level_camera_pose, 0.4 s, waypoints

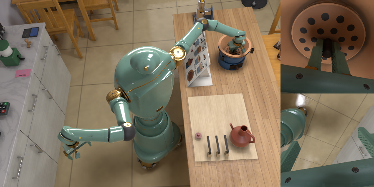R -492 1389 554, 0 100 0, -78 0 -62, 110. L 515 1701 1435, -4 98 21, -98 0 -18, 17. Base. Camera 1821, -10 84 54, 99 12 0
R377847388500600500422500438110 L629925609496598521402500482017 B500500500

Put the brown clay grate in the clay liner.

L629925609496598520402500482035
